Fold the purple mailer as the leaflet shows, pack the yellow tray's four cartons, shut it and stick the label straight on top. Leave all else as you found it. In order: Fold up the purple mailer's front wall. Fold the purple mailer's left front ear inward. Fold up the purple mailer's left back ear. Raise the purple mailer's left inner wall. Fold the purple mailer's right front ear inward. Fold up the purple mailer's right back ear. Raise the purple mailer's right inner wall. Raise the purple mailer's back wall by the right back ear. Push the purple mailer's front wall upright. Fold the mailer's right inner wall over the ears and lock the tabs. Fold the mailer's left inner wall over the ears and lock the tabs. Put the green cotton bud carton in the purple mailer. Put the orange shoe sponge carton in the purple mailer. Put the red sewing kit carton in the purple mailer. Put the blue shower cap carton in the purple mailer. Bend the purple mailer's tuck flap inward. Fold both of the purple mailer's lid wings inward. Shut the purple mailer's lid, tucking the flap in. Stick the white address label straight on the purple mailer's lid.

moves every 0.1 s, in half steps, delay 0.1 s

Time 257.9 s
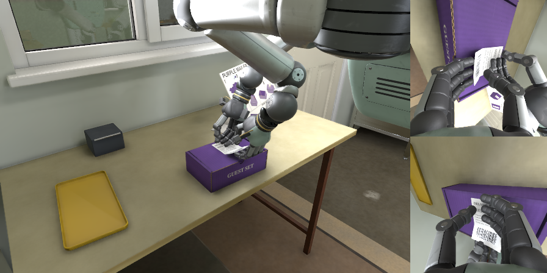C528 R513619457457587476570549552008t500487645i523512646m500512646r477511646e606515490 L529617440465579551452439563019t500518645i523483647m500482646r477484646e498513409

R506512502r500520505 L505498493498500499500i500501500m500501500e502492505
R508506503m500506503 L509494486496502499500m500501500e510480508
R514496507 L514484480493502495500e510462508
R527486514 L515476478490500492500
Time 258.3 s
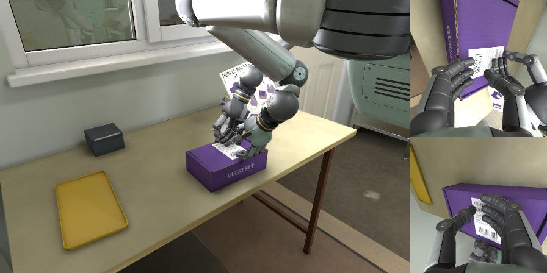C528 R513619457457587476570549552010t500487645i523512646m500514648r477514647e606514490 L531616438467580549452440565017t500518645i523484647m500483646r477484646e499511410

R549484529m500502501 L505462493488500493500
R568488542m500496498r500510502 L488456510488500493500
R571498545m500495497r500505501e562486523 L468466535489500494500e438474441
R559508536r500500499e548492515 L451486552492502497500
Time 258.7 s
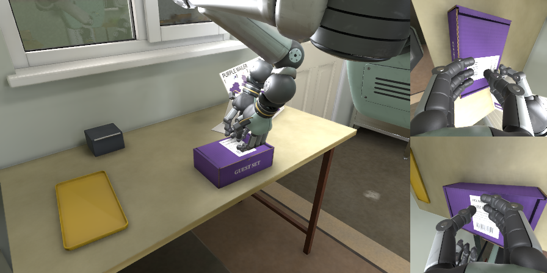C528 R524616464457587477570548552011t500487645i523512646m500516648r477527651e616511494 L530609439471586543449449569017t500518645i523484647m500484646r477484646e495501406

R535516521r500498499 L443506556494502498500
R516522508m500499500r500496499 L448520555
R506520502r500496500 L457530553
R501518498r500499501 L466534545
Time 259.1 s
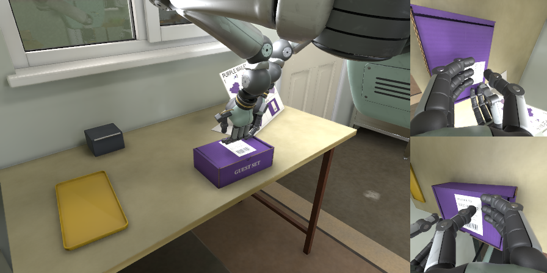C528 R531619469457587476570548553008t500486645i523512646m500513646r477515647e623510496 L518611452473588540449452572017t500518645i523484647m500484646r477484646e486501396

Rr500502502 L474536537499500502500
L478532530
Ri500500501 L487526519
Ri500501501 L493518508
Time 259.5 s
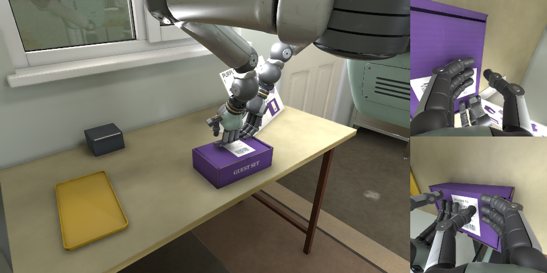C528 R531620469458587476570548553006t500486645i523511646m500510646r477510645e623511496 L512619460472588539450452572017t500518645i523484647m500484646r477484646e486507396

R500508494m500503501r500507503 L498512499
Rr500507504 L498512499
Ri500501501m500503502r500508504 Lr500497502
Rm500503502 Li500497501m500496502
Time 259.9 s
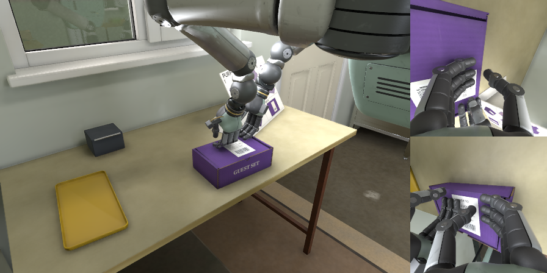C528 R531620469457587477570548553006t500486645i523511646m500511646r477510646e623511496 L512620460472588539450452572014t500518645i523486646m500487645r477487645e485509396

Ri500501501m500504502 L497510501r500495503
Rm500504501r500509503 Li500496501r500494503
Rr500510503 L498510499i500495502m500494503r500493503
Rm500504501 L499508497r500492503
Ri500502500m500504501r500510503 L503508492i500495502m500493503
R501512496r500511503 L511508483i500495502m500493503r500491503
L519506471500500500500i500494502m500492503r500491504e504500506
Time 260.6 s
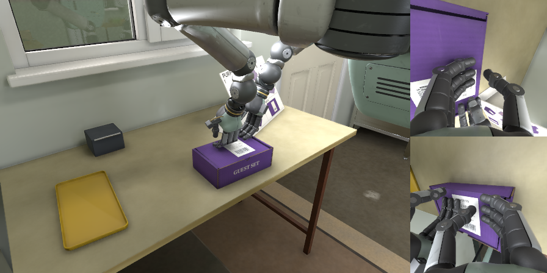C528 R531620469457587476570548553007t500486645i523512647m500511646r477510646e623511496 L512620460472587540450451572014t500518645i523486646m500486646r477487646e485509396

R499512496m500505502r500512504 L525506460r500490504
L527508456i500494502m500491503r500490503
Rr500513504 L527510455r500490502
Rm500506502 L529510455r500489502
